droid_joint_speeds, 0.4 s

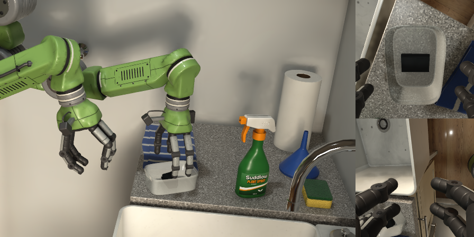R joints -45 5 77 35 137 124 -38, 474 195 152, 22 23 -95, -73 -61 -31, 40, tips 19 -28 147, 18 28 147, -18 28 146, -18 -28 147. L joints 34 -5 80 37 124 143 69, 460 451 76, 0 0 -100, -94 35 0, 112, tips 18 64 146, 18 -64 147, -18 -63 147, -18 64 147. Torso joints 717. Camera 1411 -478 772, -65 64 -40, 67 74 9

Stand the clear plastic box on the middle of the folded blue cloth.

[0.00, 0.00, 0.00, 0.00, 0.00, 0.00, 0.00, 0.68, 0.000, 0.000, 0.000, 0.000, 0.000, 0.000, 0.000, 0.000, 0.000, 0.000, 0.000, 0.000, -0.01, 0.00, -0.29, 0.17, 0.17, -0.23, 0.19, 0.11, 0.000, 0.000, 0.000, 0.000, 0.000, 0.000, 0.000, 0.000, 0.000, 0.000, 0.000, 0.000, 0.000]
